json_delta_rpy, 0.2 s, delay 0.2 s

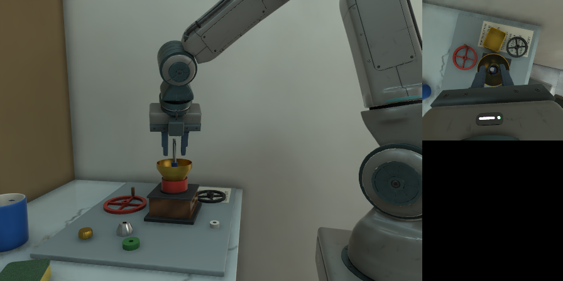R 509 -132 177, 21 -46 -87, -91 -41 0, 31. Camera 257 504 316, 24 -96 -17, -97 -25 1

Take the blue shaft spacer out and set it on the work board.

{"arm": {"position": {"x": -0.8, "y": 0.5, "z": -6.5}}}
